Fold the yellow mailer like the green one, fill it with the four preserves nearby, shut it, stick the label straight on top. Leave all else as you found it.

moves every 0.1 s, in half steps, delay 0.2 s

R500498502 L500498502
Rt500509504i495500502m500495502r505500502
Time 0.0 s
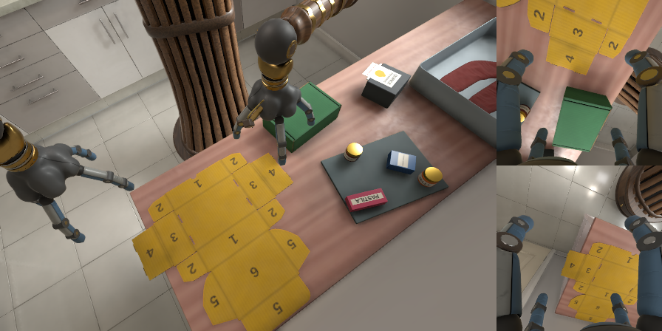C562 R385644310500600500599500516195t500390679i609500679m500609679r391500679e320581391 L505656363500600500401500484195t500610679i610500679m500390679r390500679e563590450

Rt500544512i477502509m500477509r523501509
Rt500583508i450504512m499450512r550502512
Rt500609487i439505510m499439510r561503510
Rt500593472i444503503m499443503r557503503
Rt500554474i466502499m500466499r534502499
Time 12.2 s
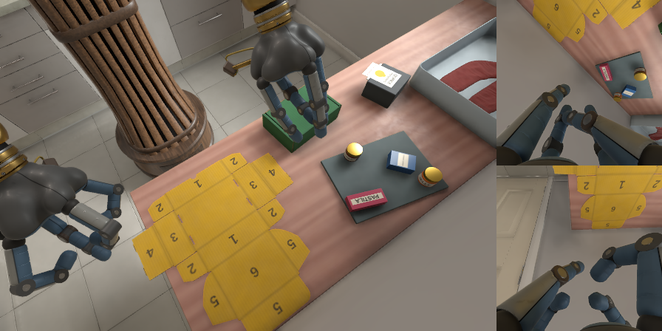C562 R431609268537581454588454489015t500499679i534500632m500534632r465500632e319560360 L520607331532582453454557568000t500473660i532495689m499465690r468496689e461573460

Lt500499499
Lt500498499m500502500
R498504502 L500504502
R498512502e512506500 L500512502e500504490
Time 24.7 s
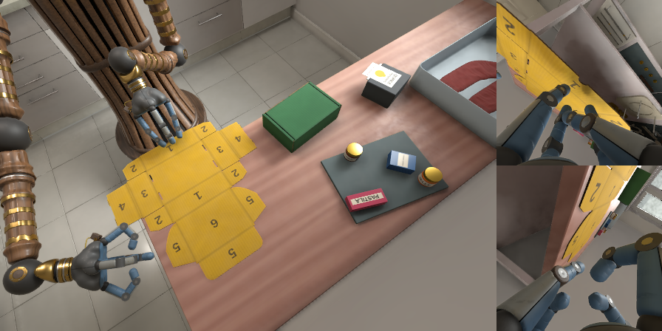C562 R413687279592534521538409482014t500500678i534500632m500534632r465500632e309645360 L411693384538572442460569560000t500473661i532495689m499464690r468497690e394703510

L502526502
R502496504 L502524500
R514498512 L500514500
R528498519 L500504502
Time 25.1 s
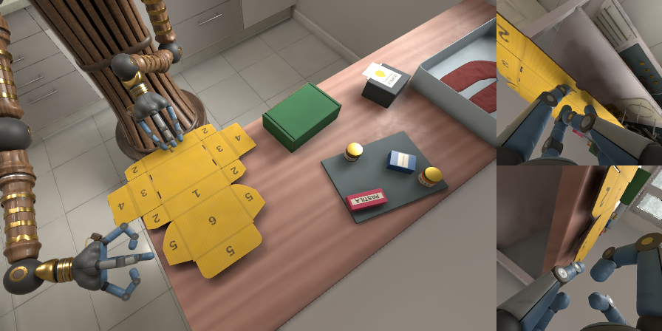C562 R413687279592534521538409482014t500500678i534500632m500534632r465500632e310645360 L410699384538571441461570560000t500473661i532495689m499464690r468496690e388703514

R535500523
R535500523 L502496502498500500500
R535500521 L502478500496500498500
R530498519e512498502 L504462496494500496500
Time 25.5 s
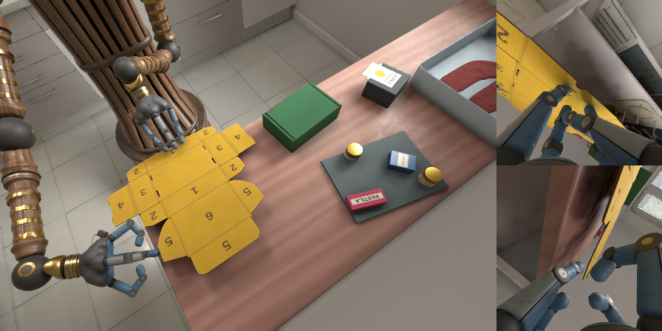C562 R419688282592534521538409482014t500500678i534500632m500534632r465500632e312648362 L411700384538571441461570559000t500473661i532495689m499464690r468496690e388703515

R518498514 L508462490492500496500
L512470482490500494500
R500496504 L523474457486500490500
L532482433484500490500
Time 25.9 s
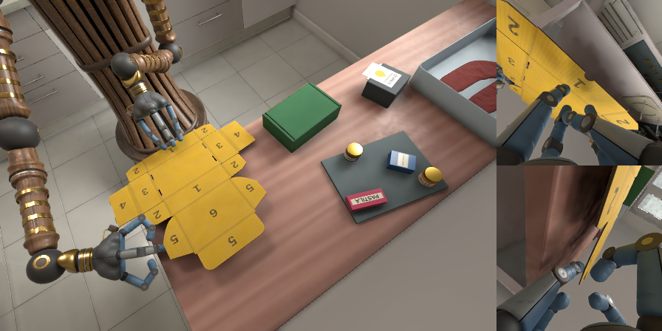C562 R424688285592534521538409482015t500500678i534500632m500534632r465500632e312649362 L412693382540567438463574556000t500473661i532495689m499464690r468497690e391703512

L534490425484500490500
L530498427484502490500e549492465
Rt500500501 L524508437488502494500e543492469
L523518447492502496500e531492475
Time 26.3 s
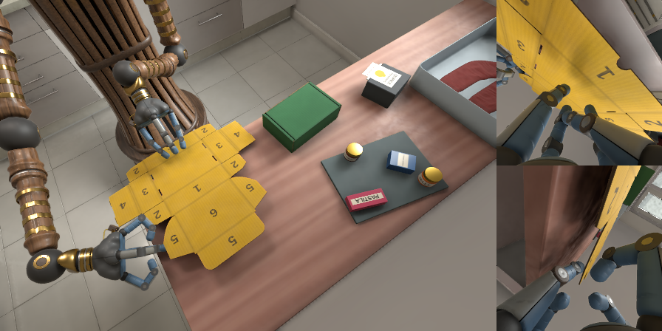C562 R424688285592534521538409482015t500500678i534500632m500534632r465500632e312649363 L418690369545558432468581548000t500473661i532495689m499464690r468497690e399702506

L511524468494502496500e514496490
L504526488e496502506
L500526500e486504512
L498526506498500500500i499500500e486504514
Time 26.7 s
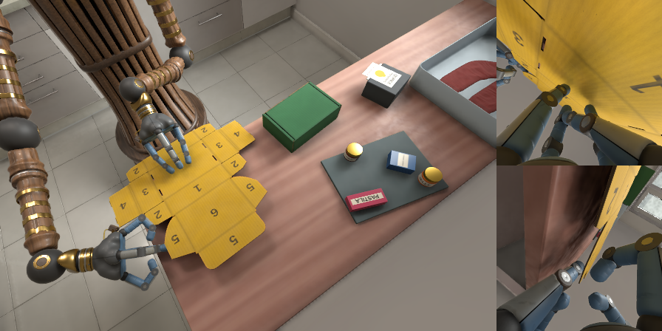C562 R425688285592534521538409482015t500499680i534500632m500534632r465500632e312649363 L423693357547552428472586543000t500473661i532495689m499464690r468497690e406700501

L498520506
hold
Li500506501
Rt500503498 Li500507501
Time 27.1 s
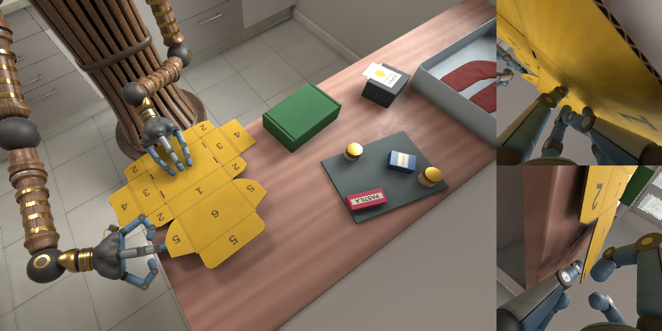C562 R424688285592534521538409482017t500498680i534500632m500534632r465500632e312649363 L422697357548549427473587541000t500473661i531490689m499464690r468490689e402701504

Li501508501r499508500
Rt500502498 Li502509501r499509500
R500494504t500502498 Li500510500r499510500
R500492506t500504497 Li501510500r499511501
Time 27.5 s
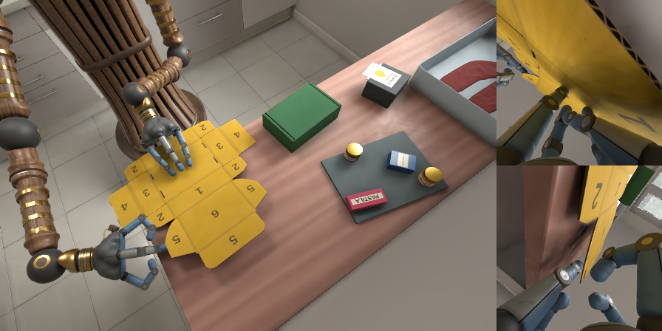C562 R424688285592534521538409482016t500498680i534500632m500534632r465500632e313649363 L422697357547549427473587541000t500473661i531490689m499464690r468490689e402701504

Li501511500r501512500
Li502512501r501513500
Rt500504497 Lr500514500
Li502512501r501515500
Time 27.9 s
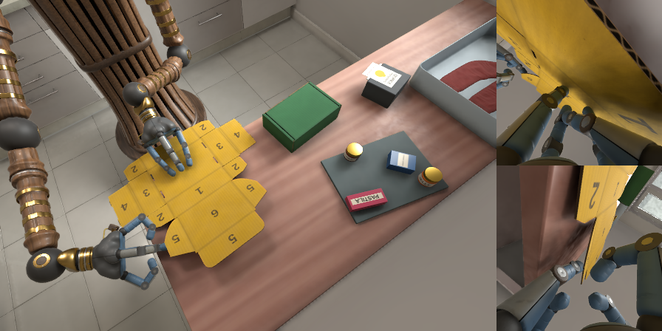C562 R425687285592534521538409482015t500499679i534500632m500534632r465500632e312650363 L423696357548549427473587541000t500473661i532492689m499464690r468491689e402701504

Rt500504497 Lr501515500
Li504512501r501515500
Rt500503499 Lr500515500
R498496508496496498500 Lr499516500
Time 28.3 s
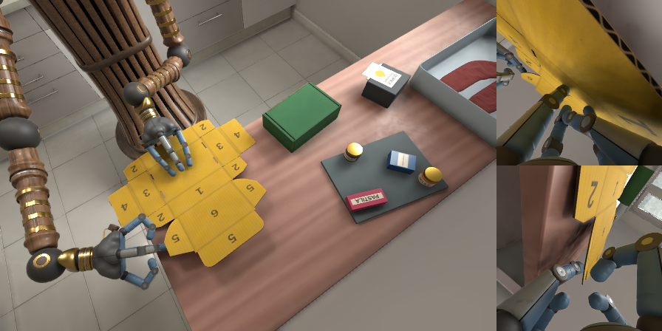C562 R425687285592534521538409482014t500500678i534500632m500534632r465500632e312650363 L423696357548549427473587541000t500473661i532493690m499464690r469493689e402701504

R497494524486488496500 Li503511500
R495492540478480495500t500504498 Li503511500r498516500
R495488544476476491500t500503499 Li505511500r498516500
R497482544476478489500 Li503511500r498517500
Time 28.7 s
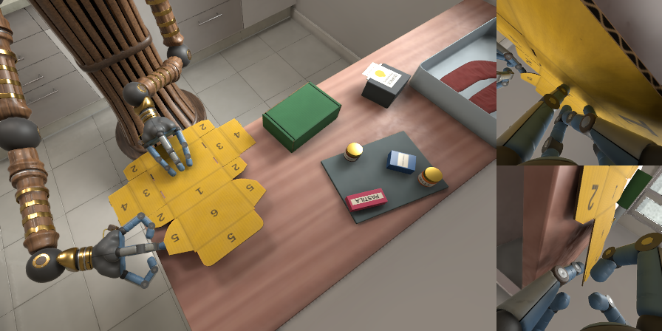C562 R424687288591534524537408491013t500501677i534500632m500534632r465500632e311652364 L423696357548549427473587540000t500473661i532494690m499464690r469495689e402701504

R499478544476484485500t500501500 Li502511500r499517500
R497476542473488479500t500499501 Li504511501
R491476536472488481500
R489478534470490485500 Lr498517500
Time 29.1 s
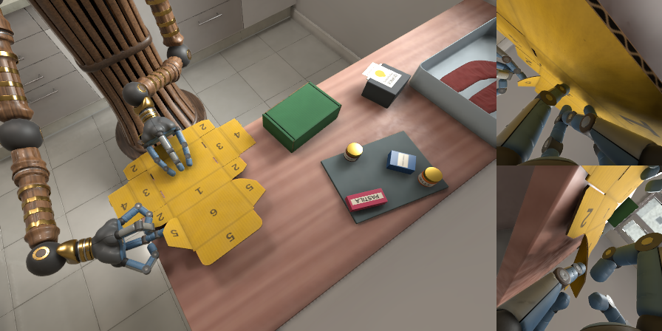C562 R423683297591530530527405514013t500502678i534500632m500534632r465500632e307659368 L423696357548548427473588540000t500473661i533495689m499464690r469495689e402701504

R489480534470490487500t500499500e476526519 Li503510501
R487484534470490487500e474524519 Lr497517500
R485486532468492489500 Li500510500r497518500
R485488534468494489500
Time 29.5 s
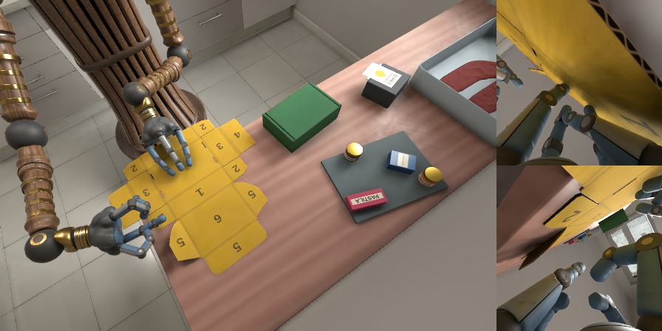C562 R420678305592526530513409538013t500501678i534500632m500534632r465500632e301666373 L423696357548548427473588540000t500473661i533495689m499464690r469495689e402701504

R485488536468494489500
R485490538466496491500 Li499510500
R483494538466496491500 Lr497518501
R483498540466496491500 Li498509500r497519501
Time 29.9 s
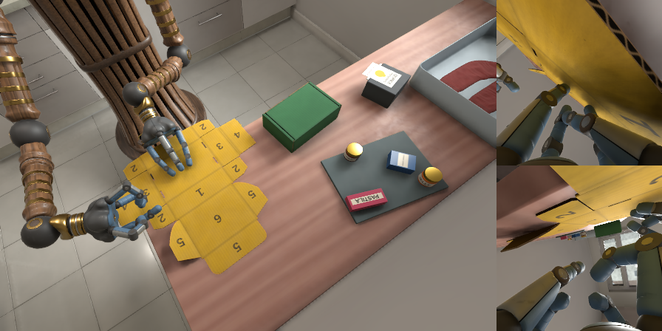C562 R417676311592526528505419558014t500500678i534500632m500534632r465500632e297672379 L423696357548548427474588540000t500473661i532495689m499464690r469496689e402701504

R483500536466498491500 Li500509500
R485500534466498493500 Lr495519500
R489500528466494497500 Li501509501r496519500
R491502524466492499500 Lr495519500
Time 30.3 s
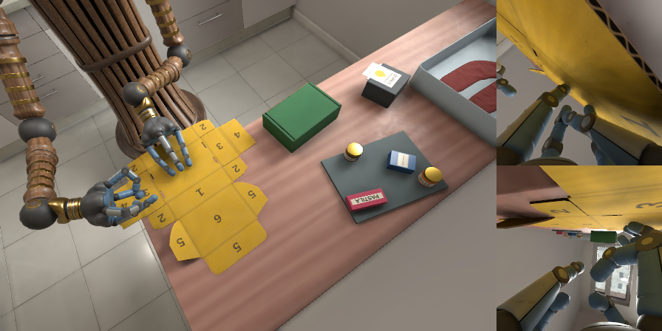C562 R412676320594526522498440580014t500500678i534500632m500534632r465500632e291683391 L422696356548548427474588540000t500473661i531495689m499464690r469496690e402701504

R490504520466492499500 Lr494519500
R492502520466492501500 Li498508499r493519500
R492504518466492501500 Li495508499
R492504516466490501500 Li497508499r492519500
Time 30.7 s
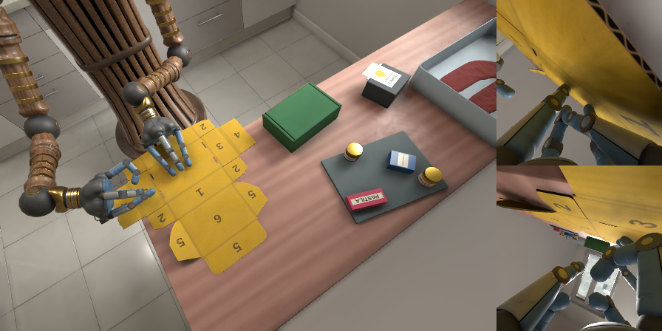C562 R410677325593531519493464593014t500500678i534500632m500534632r465500632e290685396 L423696357548548427474588540000t500473661i531495690m499464690r471496690e402701504

R494504514468488501500e490500500 Li500508500
R496504512468488501500e490500500 Li503508500r491519500
R496504512466490501500e494502504 Li506507501r491519500
R496506516466490501500 Li507507500r491519500
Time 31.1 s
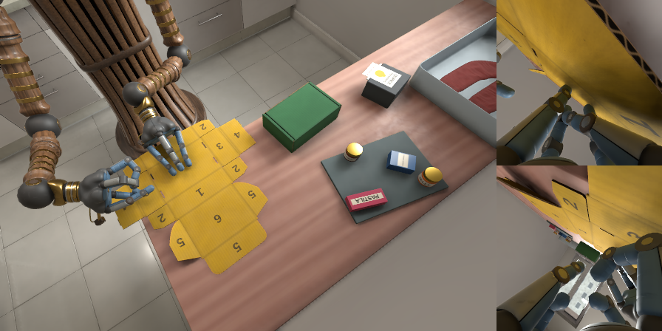C562 R408678328592535517486489598014t500500678i534500632m500534632r465500632e288687397 L423696356548548427474588541000t500473661i528496689m499464690r470496690e402701504

R492508516466492501500 Li508507500r490519499
R490510518466492501500
R490512520466492501500 Li508507500r490519499
R490512518470494501500 Li506506500r493519498
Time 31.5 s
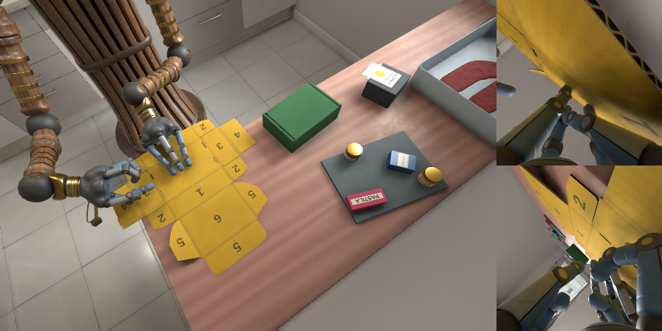C562 R406680331591540513479516596014t500500678i534500632m500534632r465500632e287689402 L422696357548548427474588541000t500473661i530496689m499464690r469496690e402701504

R494506510482498500500 Li508506501r486520500
R502498502500500502500 Li510506502r493519500
R508492492518504502500 Li511506503r494519501
R512486484530506499500 Li504506502r496519501
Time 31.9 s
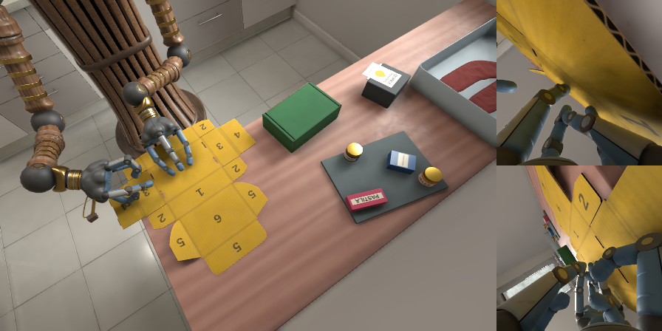C562 R405682333590542509476533591014t500500678i534500632m500534632r465500632e286691406 L423696357548548427474588541000t500473661i532496688m499464690r465497687e402701504

R512486484536506499500 Li502506501r496519502
R510488486536506499500 Li500506501
R510490490534508499500 Lr496519501
R508490488532512499500 Li499505500r496519501
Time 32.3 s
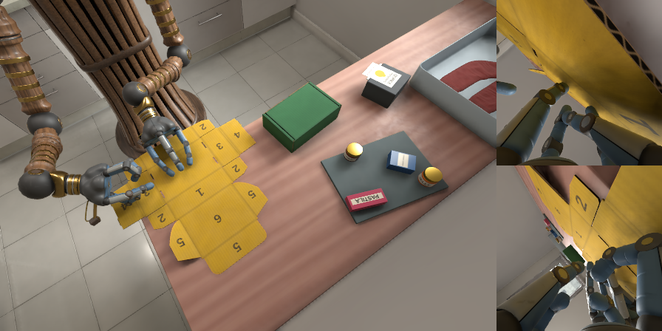C562 R407680330591539515479510597014t500500678i534500632m500534632r465500632e288687399 L422696357548548427474588541000t500473661i536495689m499464690r466497688e402701504

R506492492532512499500 Li500505500
R506494490534510499500 Li499505500r497519500
R506492488534510499500 Lr496519500
R508494488534510499500 Lr498519500
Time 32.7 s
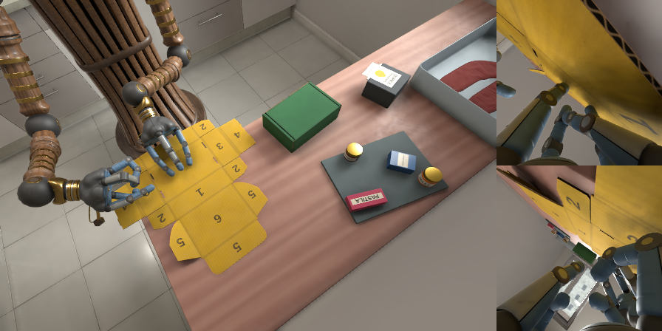C562 R408678327592535517487485598014t500500678i534500632m500534632r465500632e289686397 L422696357548548427474588541000t500473661i535495690m499464690r467496689e402701504

R510494488534508499500 Li497505500r496519500
R510494486532508501500e502486480 Lr499519500
R512494484532508501500 Li496504499r497519500
R512496480534508501500 Li497504499
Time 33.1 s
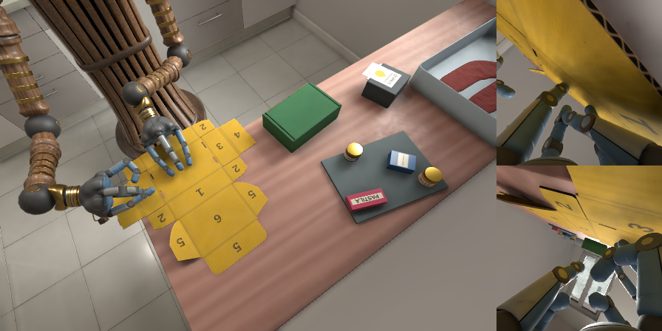C562 R410676324593529520494459591014t500500678i534500632m500534632r465500632e290684394 L422696357548548427474588541000t500473661i534495690m499464690r467496689e402701504

R515496476534504503500
R517498472534502505500 Li497504499r498520500
R517498466532502509500
R517500466532502511500
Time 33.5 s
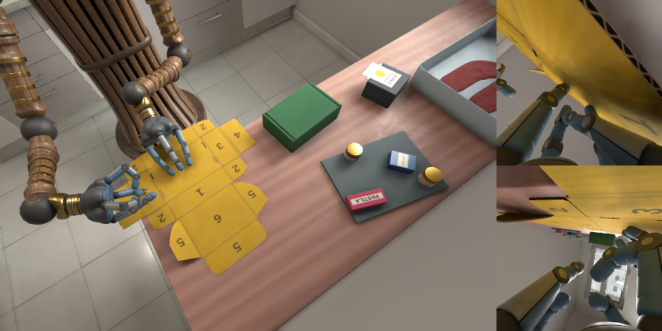C562 R413676319594526524498436577014t500500678i534500632m500534632r465500632e293679387 L422696357548548427474587541000t500473661i533495690m499464690r467496690e402701504

R517502468532504513500 Li497503500r496520500
R509504470528506517500 Li496503500
R489500468523508521500 Li497503500
R467496465521508526500 Lr497520499
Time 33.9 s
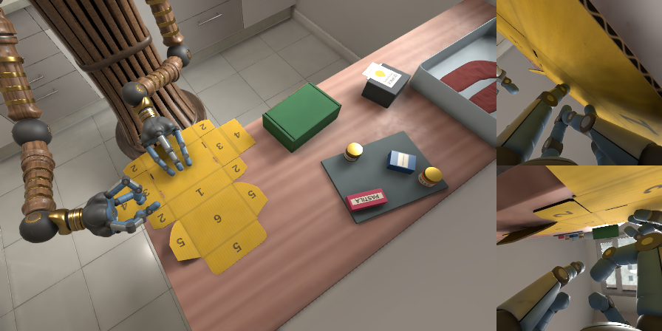C562 R417676311592528529507419558014t500500678i534500632m500534632r465500632e297670377 L422696357548548427474587541000t500473661i532495690m499464690r468496690e402701504

R445494463519508530500e475460463 Li497503499r495520499
R433492466515508532500e465462465 Lr497520499
R437492472509510532500e469468473 Lr494520500
R447494479507512532500e474474481 Li500503500
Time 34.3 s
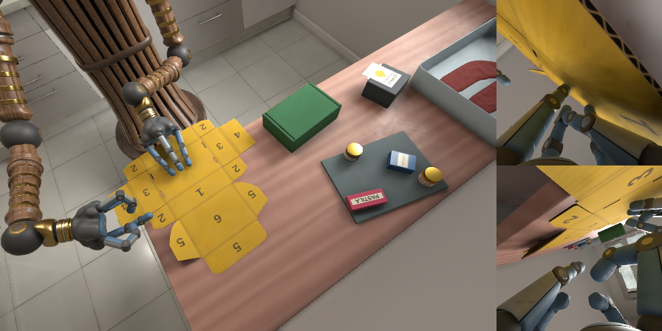C562 R408676303586542528527414543014t500500678i534500632m500534632r465500632e292663370 L422696357548548427474587541000t500473661i531495690m499464690r470496690e402701504

R454494483507514532500e476474483 Lr493520499
R456494487507516532500 Li501503500r492520499
R458494501507518530500 Lr492520499
R460494515505522528500 Lr491520499
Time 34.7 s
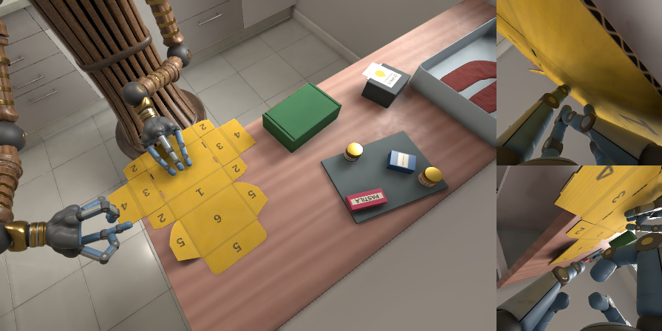C562 R397676298578558524548420535014t500500678i534500632m500534632r465500632e287659367 L423696357548548427474587541000t500473661i530495689m499464690r470496690e402701504

R463494531503524526500 Li501503500r490520499
R463496547505524526500 Li502502500r491520498
R464498563505524524500 Lr488520500
R470498563503520522500 Li501502501r494520500
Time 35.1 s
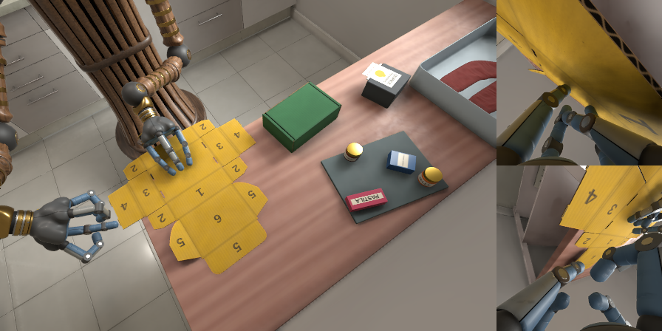C562 R385676301566574512572433520014t500500678i534500632m500534632r465500632e279662370 L422696357548548427474587541000t500473661i530495689m499464690r466496689e402701504

R485498538502510512500 Li503502501
Lr496520501
R502500502502498502500 Lr496520501
Li503502501r496520501
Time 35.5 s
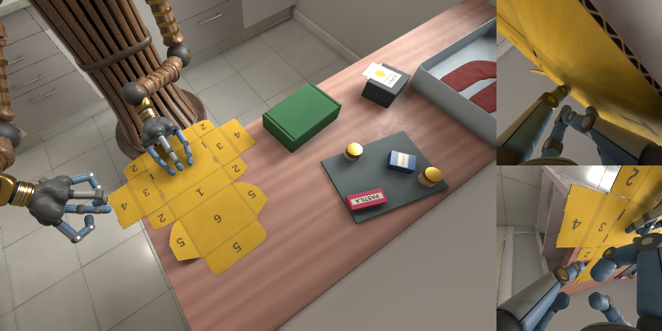C562 R380676311558582505581442509014t500500678i534500632m500534632r465500632e276666374 L422696357548548427474587541000t500473661i530495689m499464690r465496688e402701504

R510496494502498496500e502490490 L498510502r496520501
R533492469506500486500e516482482 L500496502502496506500r489520501
R553488447507500478500 L498480506504492506500i502502501r491520501
R561490443507500476500 L490466518508494510500i500499500r493516501
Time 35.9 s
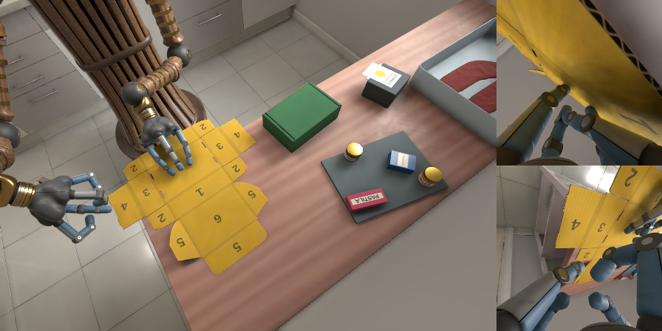C562 R382675309559580507580440509014t500500678i534500632m500534632r465500632e277664372 L422695357548549427474587541000t500473661i533496690m499464690r466498689e404701502

R561494447505502474500 L479462535510496512500i498498500r497511500
R559498453507502472500 L463472561514498512500i498498499r507501499
R557504457509502472500 L450486581518498514500r509485500
R557514461511502472500 L446492585518498514500r508482500
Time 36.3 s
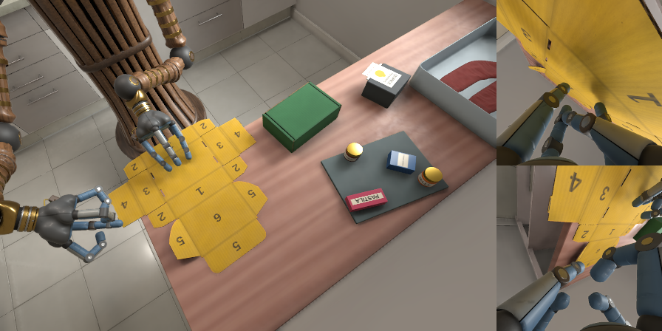C562 R396674297573567513567426504014t500500678i534500632m500534632r465500632e287659367 L419689362548556432467583545000t500473661i533495690m499464690r458516690e406700499

R559524465511500472500 L454500577518500512500r505488500
R557534469511500474500 L465516557514500510500r503493499
R551536475511502476500 L477528537510498506500
R532522487506502486500 L488532520
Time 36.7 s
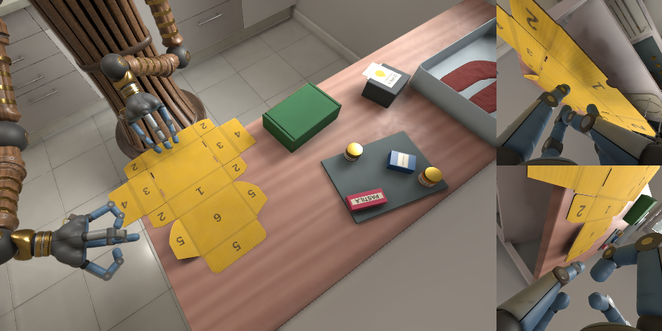C562 R409677288585549520551414497014t500500678i534500632m500534632r465500632e300654364 L408688379542568440460573555000t500473661i532495689m499464690r467499690e399701504

L496534508502500502500
L500530504
L502528502
L504528498
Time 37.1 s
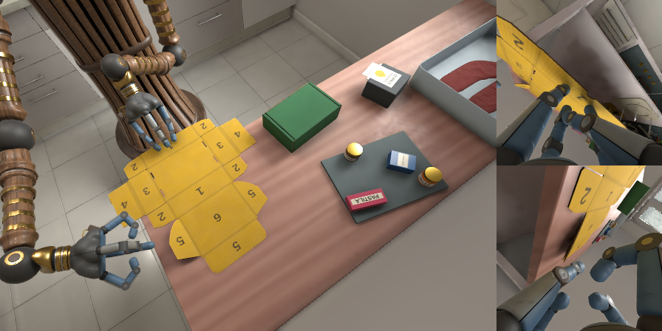C562 R414681285589541521543410492014t500500678i534500632m500534632r465500632e304653363 L405696382541571443458570557000t500473661i532495689m499464690r469496689e393702509

R502500502 L504526496r499502501
L502514498
Lr500501500
Lr498500500
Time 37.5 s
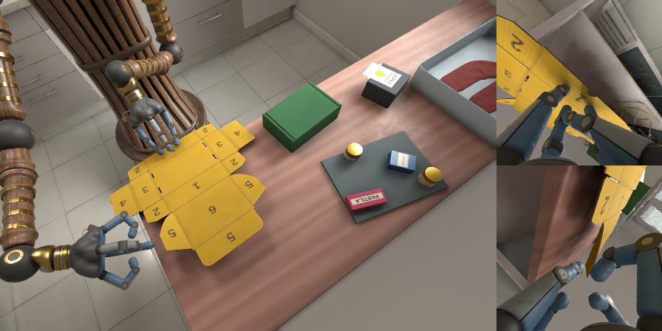C562 R415681285589541521543410493014t500500678i534500632m500534632r465500632e305653364 L406702381541571443458570558000t500473661i532495689m499464690r468496690e391703512

hold
Lr500501500
hold
hold
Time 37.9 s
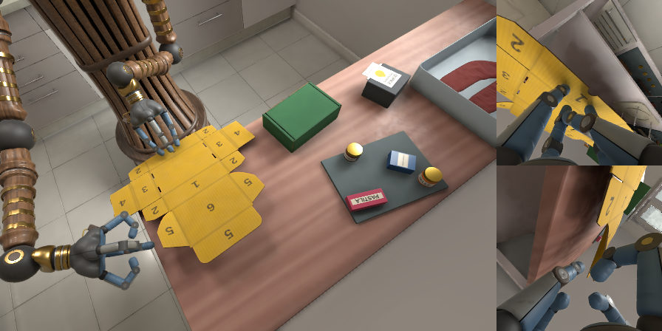C562 R414681285589541521543410493014t500500678i534500632m500534632r465500632e305653364 L406702381541571443458570558000t500473661i532495689m499464690r468496690e391703512

R500498502
hold
R500498504
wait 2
R514494518490492500500 Lr501501499
R531492533480484500500
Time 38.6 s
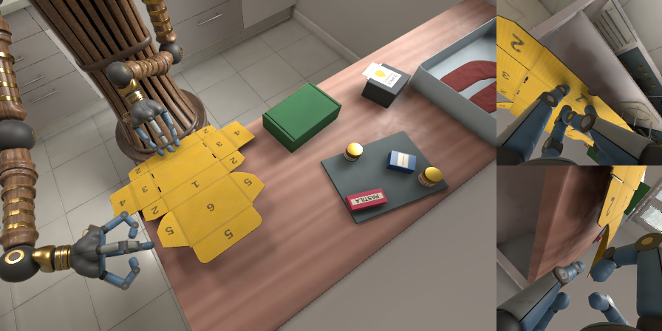C562 R414681285589541521543410493014t500500678i534500632m500534632r465500632e305653364 L406702381541571443458570558000t500473661i532495689m499464690r468496690e391703512

R537498537480486500500e512498498
R537504533486490502500 Lr499500500
R535510529492492502500
R537512531494494500500
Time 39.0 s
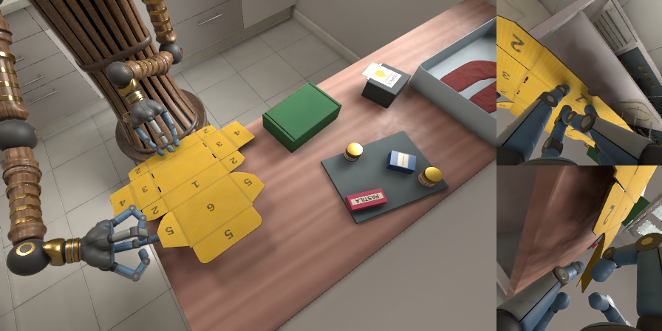C562 R421681291587544524543410508014t500500678i534500632m500534632r465500632e306653364 L406702381541571442458570557000t500473661i532495689m499464690r469497689e391703512

R535514535494494498500 L502500502
R531514535492492498500 Lr499499501
R525510531492488496500
R519504530494488494500 L500496502r502500500
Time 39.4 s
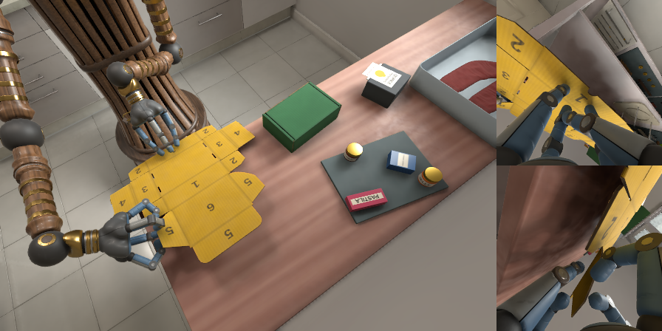C562 R429685299585545527543411516014t500500678i534500632m500534632r465500632e310656366 L406702381541571442458570558000t500473661i532495689m499464690r468497689e391703512

R510500520498494494500 L502484506r500501500
R502500510500498494500 L502470512498502498500
R498500504502500494500 L502460508496502496500r499500500
R498498504502502494500 L504456500492500496500
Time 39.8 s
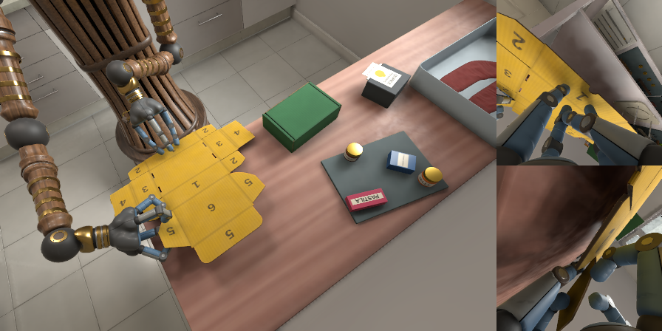C562 R432686303585543530538410520015t500500679i534500632m500534632r465500632e312656367 L406699382541571442459571557000t500473661i532495689m499464690r469497689e391703511

R500498504502502494500 L516464480488500492500
R500498504504502496500 L529474461486500488500
R498500504504502496500 L545484441482500488500
R498500504502502494500 L554492427482500488500
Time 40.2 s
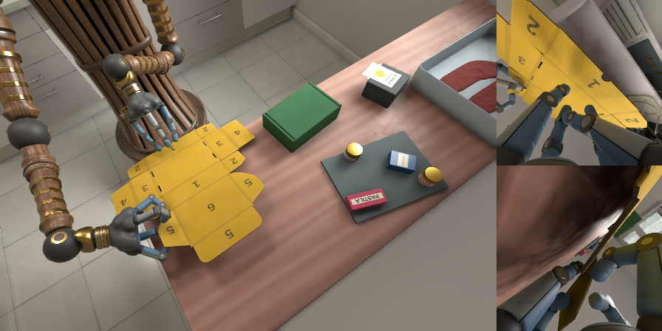C562 R431686303587538530534408518015t500499679i534500632m500534632r465500632e312658368 L410691377545563437464577552000t500473661i532495689m499464690r468497689e394702508

L550504431486500490500e543494469
L541514443490500494500e537494477
L529522463492500496500e516496492
Rt500501500 L514526482494502496500e498502508
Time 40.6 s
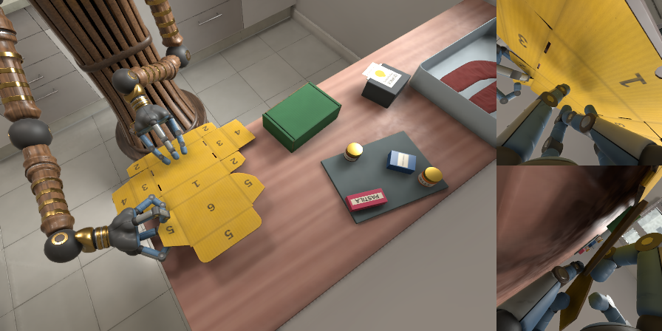C562 R431686303588536530533407517015t500499679i534500632m500534632r465500632e311659369 L421691362549553431469585543000t500473661i532495689m499464690r468497689e403701502

L504528496
Rt500502499 L498528504
L498524504
Lr500506501
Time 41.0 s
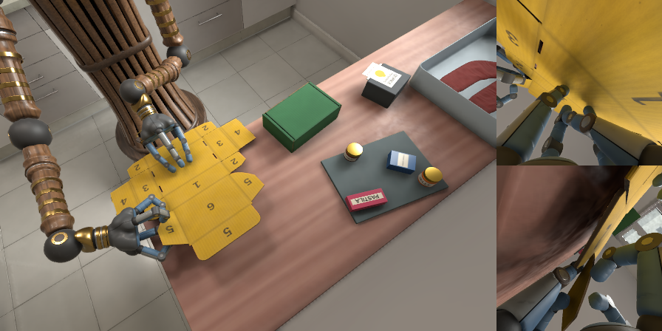C562 R431686303588536530532407517016t500498680i534500632m500534632r465500632e311659369 L422696360550550429471587541000t500473661i532489689m499464690r468490689e401701505

R502498502t500503498 Li500506501r500507501
Rt500504498 Li500507501
Li501508501r498508501
Rt500504498 Li501509501r499513500
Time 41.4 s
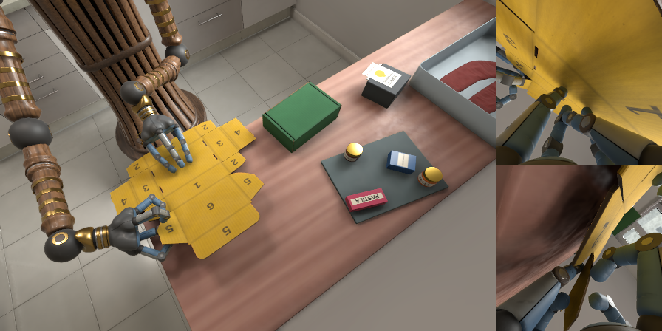C562 R431686303588536530532407517016t500499679i534500632m500534632r465500632e312659369 L422696360550549429472587540000t500473661i531488689m499464690r468488689e400702505

Li502510501r499514500
R502496502t500504498 Li502511501r498512501
Li502512501r499513501
Li503513501r499514501
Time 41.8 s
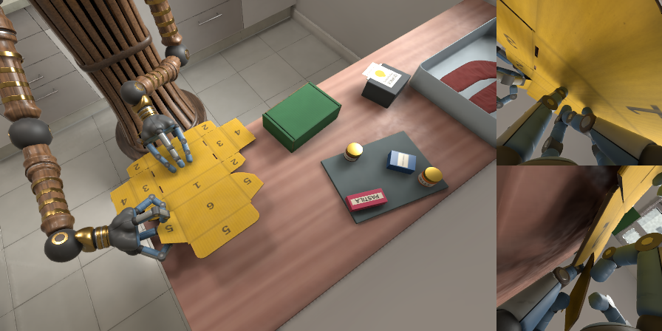C562 R431686303588536530532407517015t500499679i534500632m500534632r465500632e312659369 L422696360550549429472587540000t500473661i531489689m499464690r468489689e400702505

Lr499515500
Rt500503498 Li503514501r499516500
Li503515501r499516500
Li503516501r499517500
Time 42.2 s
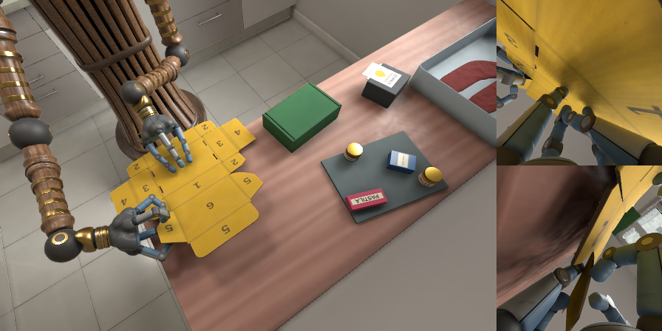C562 R431686303588536530532407517015t500500679i534500632m500534632r465500632e312659369 L422696360551549429472587540000t500473661i531490689m499464690r468491689e400702505

R500498500 L502514500i503517501r500518500
R500498494 L502514494r500519500
R502496488500502500500t500504497 L504516490504502504500i503516500r501519500
R502496488 L506518486
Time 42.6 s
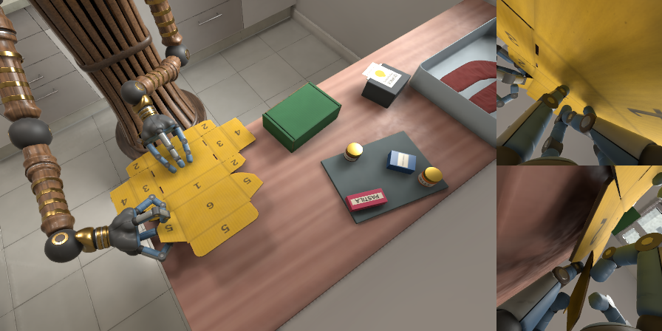C562 R431686303588536530532407517015t500499679i534500632m500534632r465500632e312658369 L423695359551548429472588539000t500473661i531494689m499464690r468495689e401701505

R500496488500502500500t500505497 L508518484504502504500i505513501r500517500
R500498488t500505497 L506518484
R500498492500502500500t500506497 L504520490504502504500i504510501
R500498496 L502522498i505510501r498515500
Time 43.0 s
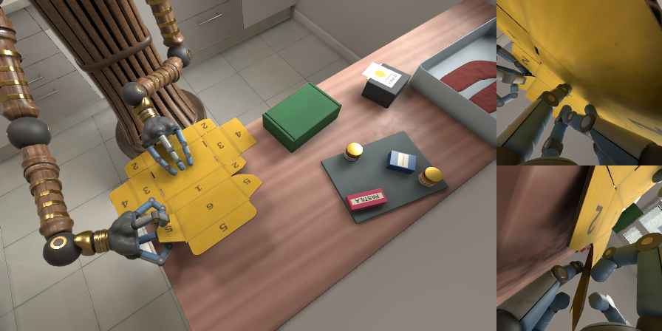C562 R432686299589536529532407516015t500499679i534500632m500534632r465500632e314656367 L424695356550548428472588540000t500473661i530497689m499464690r468497690e404701502

R500498500i500500501 L500524500i506510501r497515500
Rt500504498 Li506510501
Li507510501
hold
